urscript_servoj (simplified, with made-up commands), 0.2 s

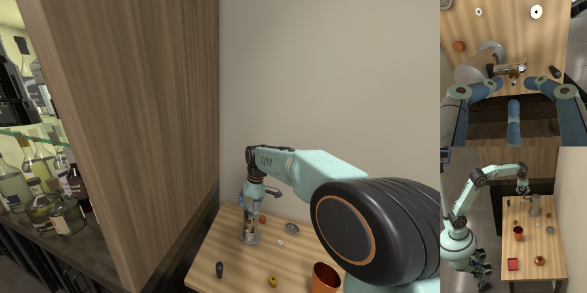R joints -7 22 76 -1 70 -113, 549 63 271, 6 1 -100, -50 87 -2, 35, tips 0 -25 147, 22 13 147, -22 13 147. Torso joints 258. Camera 68 208 727, 94 -3 -34, -3 -100 0
servoj([-0.1175, 0.3863, 1.3197, -0.0197, 1.2259, -1.9678])
rq_move(193)
set_thumb([0.000, -0.025, 0.147])
set_index([0.022, 0.013, 0.147])
set_middle([-0.022, 0.013, 0.147])
set_torso([0.258])

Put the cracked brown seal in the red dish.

servoj([-0.1229, 0.4675, 1.2691, -0.0169, 1.2553, -1.9799])
rq_move(192)
set_index([0.022, 0.012, 0.147])
